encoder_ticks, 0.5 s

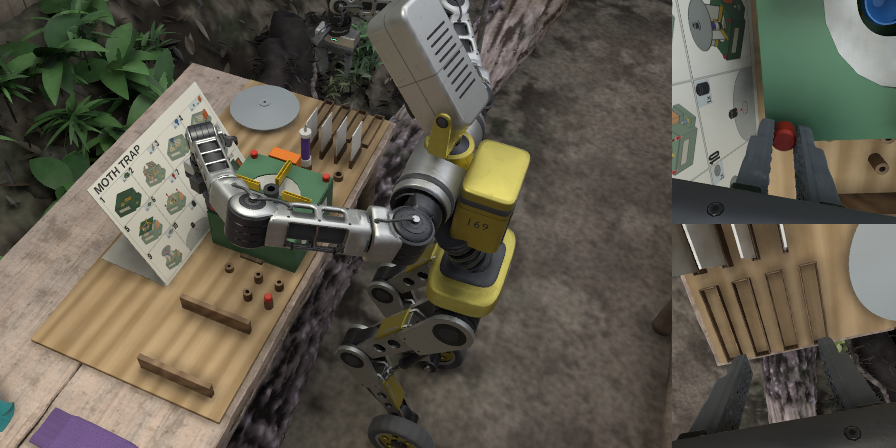R joints 114 65 -106 94 -80 95 -62, 445 -364 218, 0 0 -100, 100 1 0, 55. L joints 103 30 -108 77 -76 81 -60, 527 166 153, 0 -1 -100, -97 25 0, 18. Torso joints 348. Base. Camera -113 1003 1289, 24 -60 -76, -92 -40 3
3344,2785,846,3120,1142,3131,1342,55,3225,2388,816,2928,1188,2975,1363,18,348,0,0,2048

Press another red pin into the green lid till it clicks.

3344,2784,846,3119,1142,3132,1341,55,3219,2388,814,2928,1184,2969,1363,0,348,0,0,2048
